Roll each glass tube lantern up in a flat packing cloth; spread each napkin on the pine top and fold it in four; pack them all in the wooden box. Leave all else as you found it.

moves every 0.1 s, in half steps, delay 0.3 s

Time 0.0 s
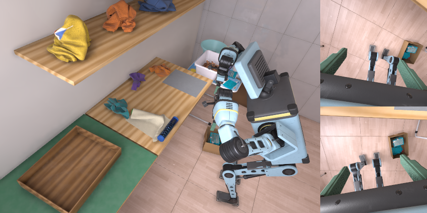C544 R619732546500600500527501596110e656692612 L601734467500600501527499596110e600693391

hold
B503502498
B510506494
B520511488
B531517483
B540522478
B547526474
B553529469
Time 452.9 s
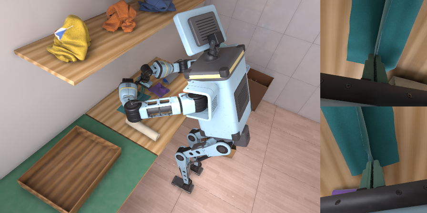C544 R491779573490599506414488549002e567731602 L467778531498600502586503450003e486710456

R491510504 L491510504500498500500
R496504502 L495504501
R499502502
hold
hold
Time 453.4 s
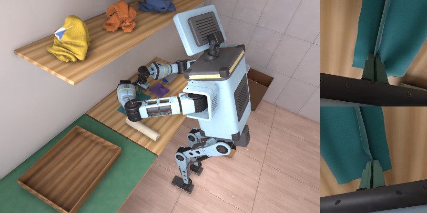C544 R486784575488599506414486548002e565730599 L463783533497600502587504452003e486712460

L497500501
R497500501 L496502502
L493500503
R495500501502500501509 L491500504500500500509
R493498503501500503500 L488500504
R491498504502500504514 L490500505501500503516
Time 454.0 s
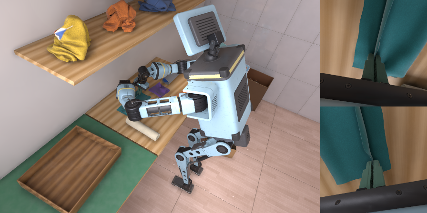C544 R486784575488599506414486548002e565730599 L463783533497600502587504452003e486712460

R490498505504500505500 L490498505502500504500
R490498505503500507509 L489498507502500504510
R489496507501500505500 L487500506
R489498507502500504500 L487500506501500503500
R484498507502500504500 L485500510
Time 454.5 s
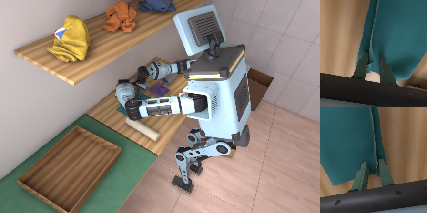C544 R484784576485599508414483548023e564730599 L460783535496600503587505452024e486712461

R483500509502500504500 L482500510
R482500510502500504500 L482500510
R481500512501500503503 L480498509500500500503
R479498511501500503500 L479498511
R480498509 L479500511
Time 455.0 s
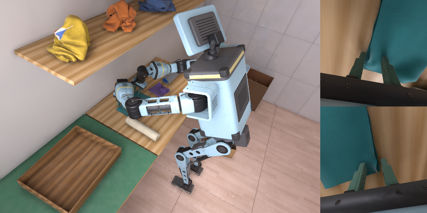C544 R480783578481598510415479548032e563728598 L456783537494600504587507452034e486713464

R480500509502498504500 L479502511
R482500510 L479500511
R482496510501500503500 L482498510
R484490507 L485492510
R491480504502500501500 L490480505
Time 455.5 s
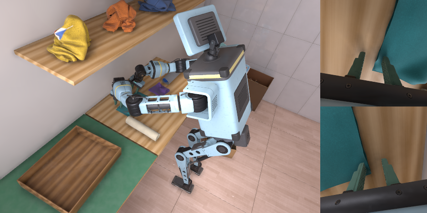C544 R474783582478597512415475547035e560725595 L450783540494600504587507452037e487713471

R499468502 L496466502e493478496
R514460504500500500500 L507460500500496500500e491474488
R526456507498502496500 L516458500500492500500
R536456510497500493500 L524462503500486500500
R544458512495500492500 L530464504499482497500
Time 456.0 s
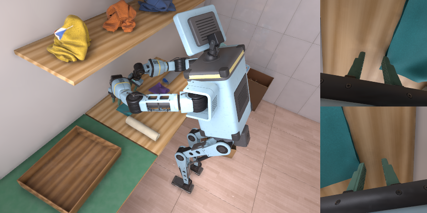C544 R472779583478597512415474546035e559723595 L447779542494600504587507452037e486710473

R551462516495500492500 L536464503499480497500
R550464514496500491500 L533464503499480497500
R540468510496500491500 L528472503498484499500
R528478508 L520482502500490500500
R516490505 L509490501500494500500
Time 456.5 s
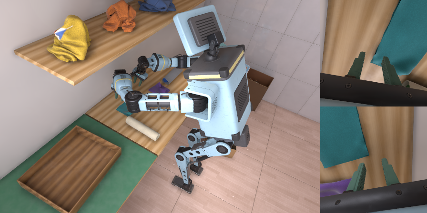C544 R483766586483598509414480548035e565723608 L455767542495600503594506466037e484705468

L503496499
R500500500
hold
hold
R506498506 L503500502501496498500
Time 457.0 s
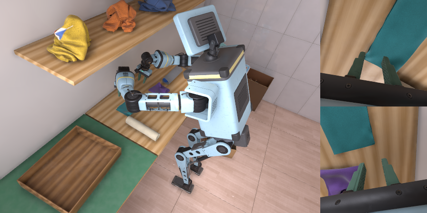C544 R489762587486599508414484548035e567723611 L459764543495600502596506473037e484704468

R515494514498500499500 L508500507501492498500
R527492525 L513502510500486500500
R536488533499502497500 L518502513500480500500
R546484544 L523502516501474498500
R551482547499502497503 L525502520499470497500
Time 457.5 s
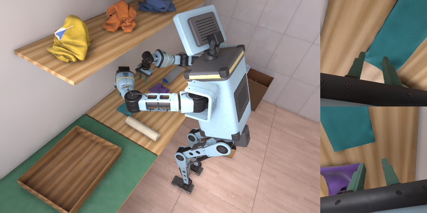C544 R491761589486599507414485548035e568723613 L460764543495600502597505477037e484704468

R555482549498502496500 L527502521499468497500e503500518
R553482551 L527502521501468498503e502500515
R555482552499502497500e549480555 L527502521501470498500e503504514
R556482550498502496500e550474556 L530504520501468498500e504508516
R552482550498502496500e550474549 L529504522501468498500e503506518
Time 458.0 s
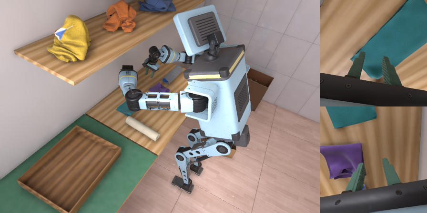C544 R504757601488599506414487550038e578724624 L466764548497600501600503503038e485705472

R551486547498500496504e549472546 L529508525501470498500
R552488545e551476540 L531510530499468497500
R550488544499500497503e550486533 L535512535498468499500
R550490544498502496500 L536516538500468500500
R549494543 L536520538500468500500
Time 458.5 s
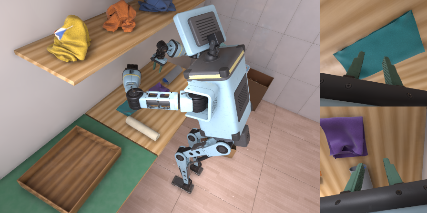C544 R518752615491599505414490551042e592719637 L474766554498600501595501532040e486707476

R549492543499500497500 L535516539500468500500
R550494542499498495504e549480523 L537516539499468502500
R547494542e548476522 L536518538497468501500
R544492540498500496503 L533520534498470499500
R541496536 L526522530500472500500
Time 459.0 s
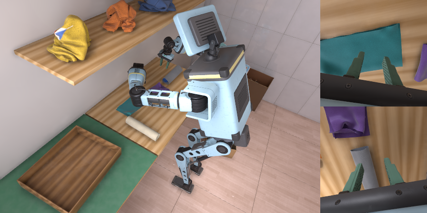C544 R532750626493600504414492551049e606716645 L484770565499600500580501559040e489711486

R537496532498500496504 L519522523502476501500
R533498527498500496500 L515528518500478500500
R528498526498502496503 L510528515499482502500
R524500522499500495500 L507526511499486502500
R519500519499500495500 L506522506499488502500
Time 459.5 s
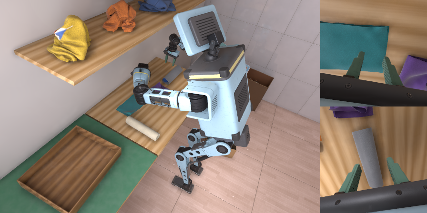C544 R543748636497600502414496551056e618712649 L491776572499600499562501578040e494715495

R513500513 L502516504500490500500
R509500508 L502510504500494500500
R505500503
hold
hold
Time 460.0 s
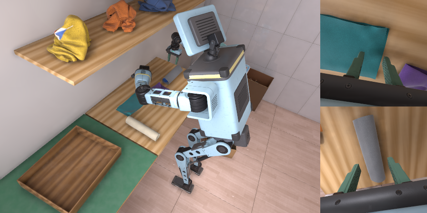C544 R549748641500600500414500552059e624710650 L493782575499600498552502585040e497718499

hold
L499506502
L501512503
L502510501
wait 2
L500506500
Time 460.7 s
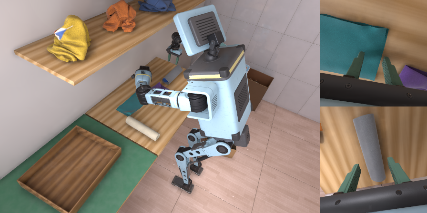C544 R549748641500600500414500551059e624710651 L493783575499600498552502585040e498719500

L500512500
L500510500
L498506499500500500503
L498506499500500500503
L500506500
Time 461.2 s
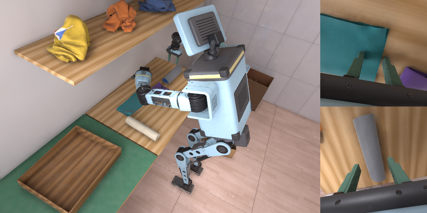C544 R549748641500600500414500551059e624710651 L493785575499600498552502585040e499720500

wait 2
L500506500500500500494
L499506497500500500490
L498504496
L498504496498500499494
L496504495
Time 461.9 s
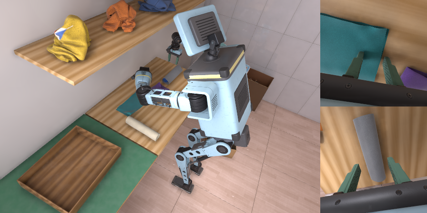C544 R549748641500600500414500551059e624710651 L493785575499600499552502585042e498720499

L498504496500500500497
L497504493
Le496496495
L498504496
hold
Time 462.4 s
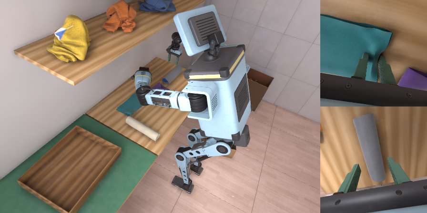C544 R549748641500600500414500551059e624710651 L492785574499600498552502586023e498720499

hold
L498504496500500500496
L497504493500500500490
L497504493500500500496
L498506496500498500497
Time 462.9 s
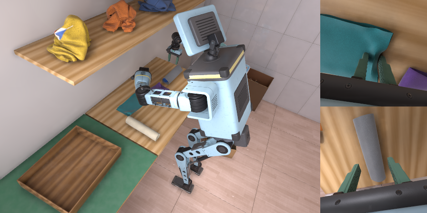C544 R549748641500600500414500551059e624710651 L492785574499600498552502585023e498719498

L496506495
L497504493498500499493
L497504493498500499495
L495506492500500500500
hold
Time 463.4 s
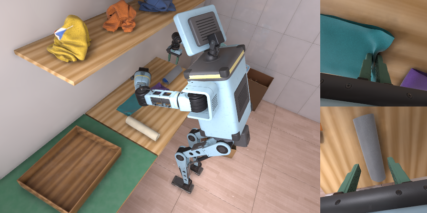C544 R549748641500600500414500551059e624710651 L491785573498600498551502586007e497719497

hold
hold
L499502497500500500490
L499500495
L497494493
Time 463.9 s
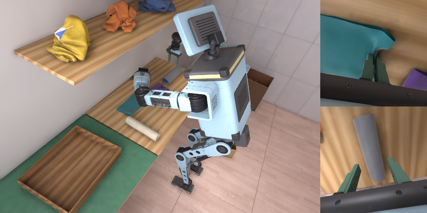C544 R549748641500600500414500551059e624710651 L491785572498600498552502586006e496719496

R500500500 L495486492
L491480488
L490478482
L487478478501500498500
L484478476
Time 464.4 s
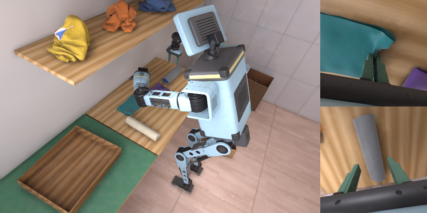C544 R549748641500600500414500551059e624710651 L490783570498600498552502586005e495719495

L485476475
L485476475501500498500
L485476475
L485478475e487482476
L484478476
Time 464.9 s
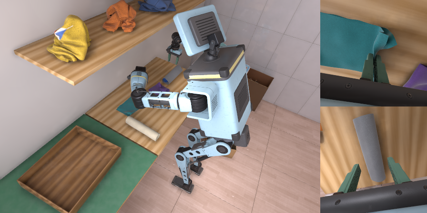C544 R549748641500600500414500551059e624710651 L486776564499600499552501586005e492716488

L484476476
L487476476501500498500
L485478475
L487478476
L487480478
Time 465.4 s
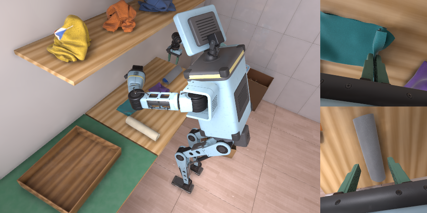C544 R549748641500600500414500551059e624710651 L482770557500600499552501586005e488712481

L490484482
L495490490501500498500
L496496495
hold
L500500500
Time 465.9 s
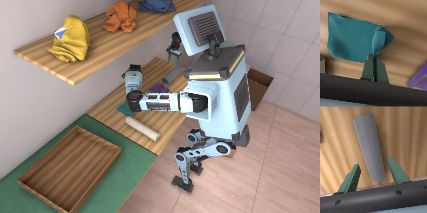C544 R549748641500600500414500551059e624710651 L479765552500600500552500586005e487710475

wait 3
L498504496
L495508492
L492514486499500502500
L490518482
L489520479
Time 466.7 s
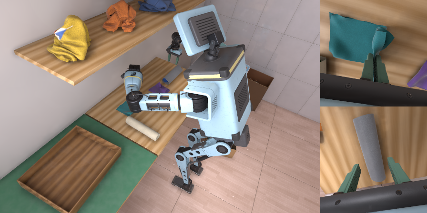C544 R549748641500600500414500551059e624710651 L478765551501600500552499586005e486710474

L487520478499500502500
L488522477
L488522477497500501500
L486522477
L486522477
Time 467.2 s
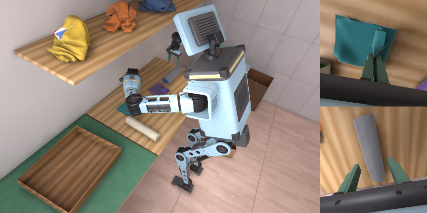C544 R549748641500600500414500551059e624710651 L475770546499600499552501586005e486712470

L486522477499500502500
L486522477
L487522478497500501500
L488522477e499500486
L487520478499500502500
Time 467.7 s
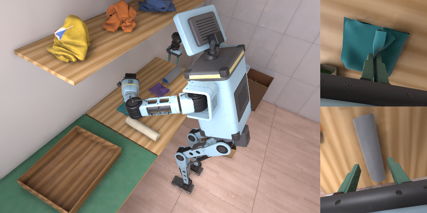C544 R549748641500600500414500551059e624710651 L471776539498600498552503585005e487714465

L489518479
L492514486
L495510490
hold
L498502499
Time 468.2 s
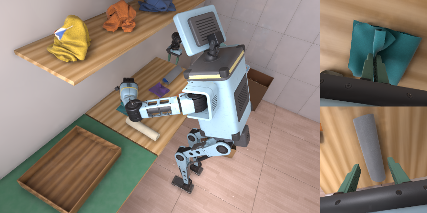C544 R549748641500600500414500551059e624710651 L468782534498600497552504585005e487715461

hold
L500500500
hold
L499500497
L496500495
L495500492
L495500490498500499510
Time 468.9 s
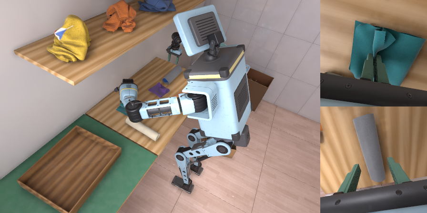C544 R549748641500600500414500551059e624710651 L468783533498600497552504585005e487716460

L495498490498500499505
L495498490500500500512
L493498489
L493500489500500500520
L493500489
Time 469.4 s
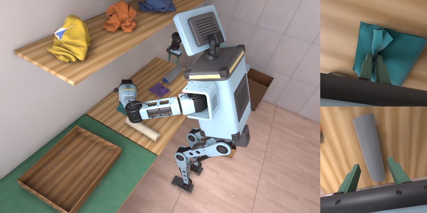C544 R549748641500600500414500551059e624710651 L466782531498600496552504585009e487715459

L493500489500500500504
L492500486
L491500483
L490500482
L490500482
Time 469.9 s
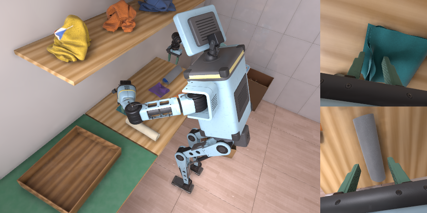C544 R549748641500600500414500551059e624710651 L464782527498600496552504585038e487715456

L490500482
L490500482
L488500481
L489500479
L488500481
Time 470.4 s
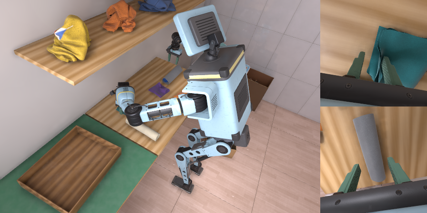C544 R549748641500600500414500551059e624710651 L461782523498600496552504585038e487714453

L490500482
L491496483
L494488487
L495472492e495480492
L498462499
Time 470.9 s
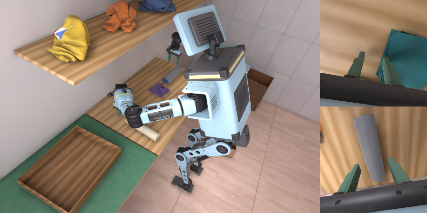C544 R549748641500600500414500551059e624710651 L458782518498600496552504585038e488714449

L505458510
L514462523
L522464537503500499500
L528468547
L531468549504500498500
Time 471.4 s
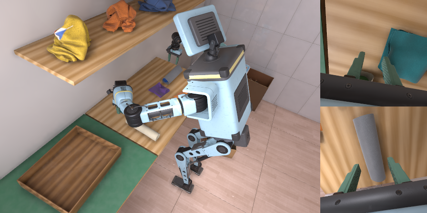C544 R549748641500600500414500551059e624710651 L459774518498600496552504585038e487710447

L533470550
L533470550502498497500
L530470551e496488535
L523476539503500499500
L517484529
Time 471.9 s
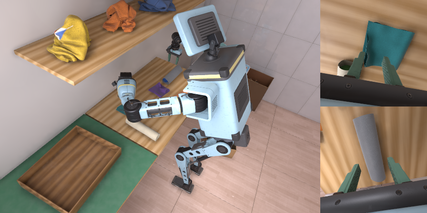C544 R549748641500600500414500551059e624710651 L467765530499600499552501585038e485708454

L510492515
hold
hold
hold
L502506504
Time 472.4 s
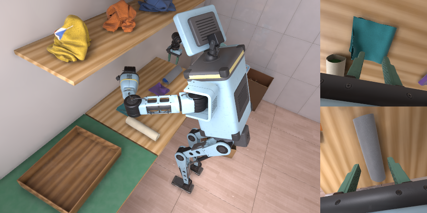C544 R549748641500600500414500551059e624710651 L472760538500600500551500586038e485707461

L507516511500500500496
L513530522497500501500
L516542531497502501497
L520546533497502501500
L519548530498500503500
L513544524498500503500
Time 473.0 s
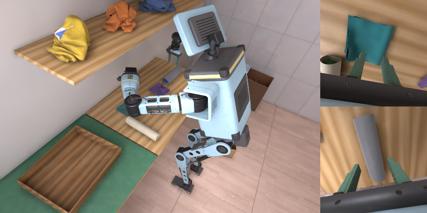C544 R549748641500600500414500551059e624710651 L474765541500600499552501586031e485708464

L509540517
L505534508
L503530502
L500520500e502502501
L500514500
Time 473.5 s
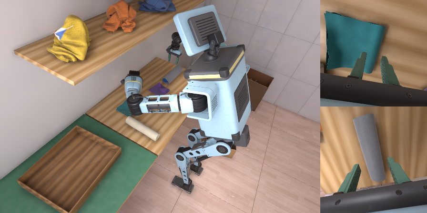C544 R549748641500600500414500551059e624710651 L478777548499600497552503585031e488715473

hold
hold
hold
L500508500
L500516500
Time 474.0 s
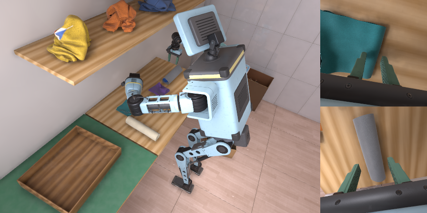C544 R549748641500600500414500551059e624710650 L478781548498600498552503585031e488716473

L500514500
hold
hold
L500508500
L500516500
hold
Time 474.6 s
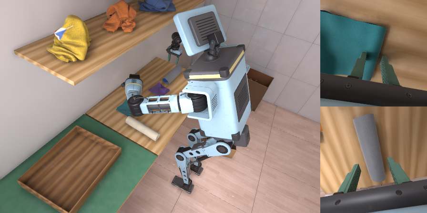C544 R549748641500600500414500551059e624710651 L477783548498600498552503585031e489717473

hold
hold
L499504497500500500495
L498504496500500500491
L499504495
L499504495500500500493
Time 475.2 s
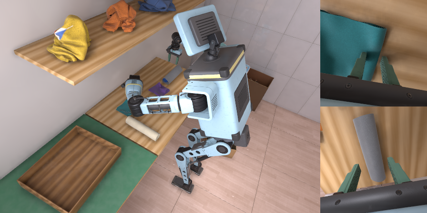C544 R549748641500600500414500551059e624710651 L477785548498600498552503585031e489718474

L499504495
L497504493500500500496
L497504493
L497506493498500499496
L497504493
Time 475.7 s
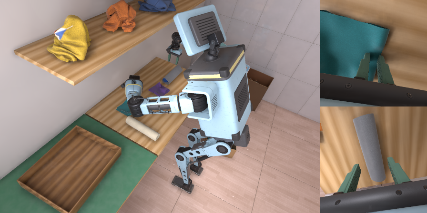C544 R549748641500600500414500551059e624710651 L477784547498600498552503585014e489718472

L495506492500500500494
L495506492500500500495
L495506492
L497506493
hold
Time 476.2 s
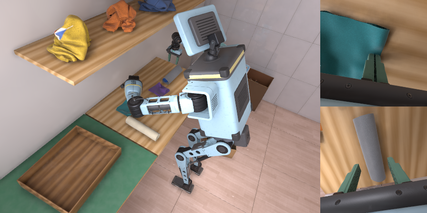C544 R549748641500600500414500551059e624710650 L476784546498600498552502585002e489718471

hold
hold
L498504496497500501505
L498502496496500502510
L499498497496500502500
L502494501496500502510
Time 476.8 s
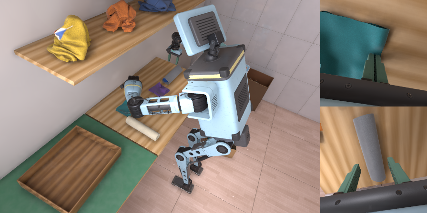C544 R549748641500600500414500551059e624710651 L476784545498600498552503585004e488718471

L501488503
L501484503497500501509
L502486504
L502490504500500500510
L502494504
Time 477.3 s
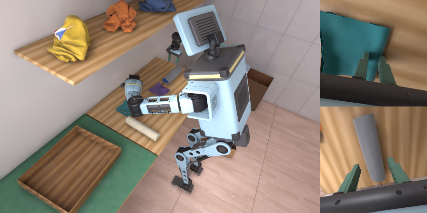C544 R549748641500600500414500551059e624710651 L476782545496600495552506585031e488716472

L502498504500500500505
L502500504
L501500503
hold
hold
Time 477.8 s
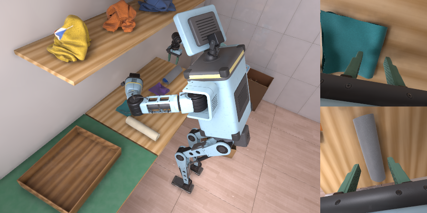C544 R549748641500600500414500551059e624710651 L477781546496600495552506585046e488716473

hold
L499504497
L499510495
L499514495
L496514495
hold
